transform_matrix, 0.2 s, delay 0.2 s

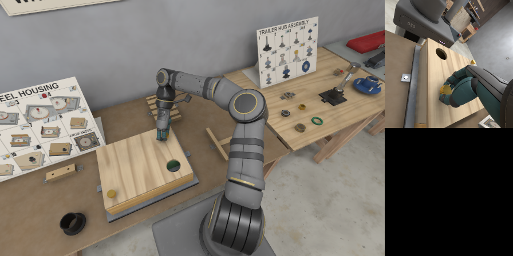R 450 39 899, 0 0 -100, -75 66 0, 18, tips 12 24 104, 18 54 105, 3 55 104. Base. Camera 10 127 1484, 57 -26 -78, -41 -91 0
matrix: -0.659 -0.752 0.001 0.450 -0.752 0.659 -0.003 0.039 0.001 -0.003 -1.000 0.899; gripper: 0.018; thumb: 0.012 0.024 0.104; index: 0.018 0.054 0.105; middle: 0.003 0.055 0.104
base: 0.000 0.000 0.000

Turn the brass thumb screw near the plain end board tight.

matrix: -0.943 -0.333 0.004 0.450 -0.333 0.943 0.002 0.040 -0.004 0.001 -1.000 0.900; gripper: 0.001; thumb: 0.017 0.050 0.094; index: 0.017 0.039 0.099; middle: 0.004 0.046 0.101
